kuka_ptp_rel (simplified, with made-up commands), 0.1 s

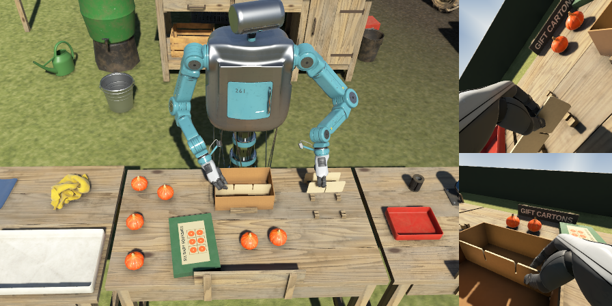R joints -9 18 -15 110 32 -47 24, 374 -112 70, 0 57 -82, 100 0 0, 4, tips 15 33 124, 16 61 126, 7 44 75. L joints 5 48 -29 118 11 -68 40, 404 309 106, 1 18 -98, -100 4 0, 0, tips 15 -40 124, 21 -54 125, 5 -53 126. Torso joints 425. Base. Camera 1632 -174 1468, -72 4 -69, 4 100 2

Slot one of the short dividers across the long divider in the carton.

R: GRIP(4.1)
L: PTP_REL {A1 1.22, A2 0.15, A3 -0.96, A4 1.97, A5 1.38, A6 -0.69, A7 -2.20}
